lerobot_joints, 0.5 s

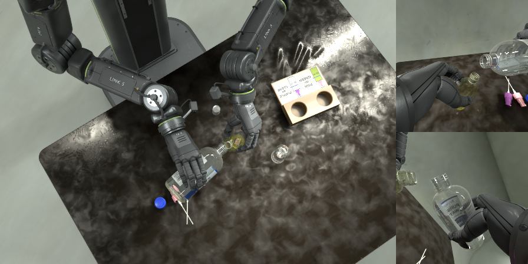R joints -5 13 -28 111 -61 -43 55, 517 -148 183, 70 -27 -66, 70 8 71, 54, tips 15 6 105, 17 72 105, 3 74 105, -11 74 102, -24 70 92. L joints 24 25 -59 106 -2 -56 96, 491 -13 134, 18 -56 -81, -97 -24 -5, 31, tips 13 -15 104, 20 -59 105, 5 -58 105, -9 -35 47, -18 -35 43. Torso joints 806. Base. Camera 662 -230 1287, -20 13 -97, 54 84 0
{"right_j1.pos": -4.8, "right_j2.pos": 13.5, "right_j3.pos": -28.1, "right_j4.pos": 110.7, "right_j5.pos": -60.8, "right_j6.pos": -43.4, "right_j7.pos": 54.6, "right_grip.pos": 68, "right_thumb_x.pos": 14.9, "right_thumb_y.pos": 6.0, "right_thumb_z.pos": 104.6, "right_index_x.pos": 17.4, "right_index_y.pos": 71.9, "right_index_z.pos": 105.3, "right_middle_x.pos": 3.4, "right_middle_y.pos": 74.2, "right_middle_z.pos": 105.2, "right_ring_x.pos": -10.8, "right_ring_y.pos": 74.1, "right_ring_z.pos": 102.2, "right_little_x.pos": -23.7, "right_little_y.pos": 70.2, "right_little_z.pos": 91.8, "left_j1.pos": 24.4, "left_j2.pos": 25.1, "left_j3.pos": -59.4, "left_j4.pos": 105.5, "left_j5.pos": -2.0, "left_j6.pos": -56.1, "left_j7.pos": 95.6, "left_grip.pos": 38, "left_thumb_x.pos": 12.8, "left_thumb_y.pos": -15.3, "left_thumb_z.pos": 104.3, "left_index_x.pos": 20.0, "left_index_y.pos": -59.0, "left_index_z.pos": 105.2, "left_middle_x.pos": 5.2, "left_middle_y.pos": -58.1, "left_middle_z.pos": 105.2, "left_ring_x.pos": -8.7, "left_ring_y.pos": -35.4, "left_ring_z.pos": 47.3, "left_little_x.pos": -18.2, "left_little_y.pos": -34.8, "left_little_z.pos": 43.0, "t1.pos": 806.4, "forward.pos": 0.0, "left.pos": 0.0, "turn_left.pos": 0.0}

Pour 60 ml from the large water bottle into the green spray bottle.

{"right_j1.pos": -4.0, "right_j2.pos": 13.0, "right_j3.pos": -30.5, "right_j4.pos": 109.1, "right_j5.pos": -66.6, "right_j6.pos": -45.3, "right_j7.pos": 53.1, "right_grip.pos": 49, "right_thumb_x.pos": 15.5, "right_thumb_y.pos": 40.0, "right_thumb_z.pos": 97.5, "right_index_x.pos": 16.8, "right_index_y.pos": 54.5, "right_index_z.pos": 103.5, "right_middle_x.pos": 3.8, "right_middle_y.pos": 63.5, "right_middle_z.pos": 104.1, "right_ring_x.pos": -9.8, "right_ring_y.pos": 70.2, "right_ring_z.pos": 102.0, "right_little_x.pos": -23.5, "right_little_y.pos": 69.1, "right_little_z.pos": 92.0, "left_j1.pos": 24.7, "left_j2.pos": 24.9, "left_j3.pos": -59.6, "left_j4.pos": 105.7, "left_j5.pos": -2.3, "left_j6.pos": -57.1, "left_j7.pos": 95.2, "left_grip.pos": 20, "left_thumb_x.pos": 13.9, "left_thumb_y.pos": -33.7, "left_thumb_z.pos": 100.4, "left_index_x.pos": 19.0, "left_index_y.pos": -50.1, "left_index_z.pos": 103.2, "left_middle_x.pos": 5.3, "left_middle_y.pos": -49.1, "left_middle_z.pos": 102.2, "left_ring_x.pos": -8.9, "left_ring_y.pos": -35.6, "left_ring_z.pos": 47.1, "left_little_x.pos": -17.9, "left_little_y.pos": -34.8, "left_little_z.pos": 42.9, "t1.pos": 806.4, "forward.pos": -0.1, "left.pos": -0.2, "turn_left.pos": 0.0}
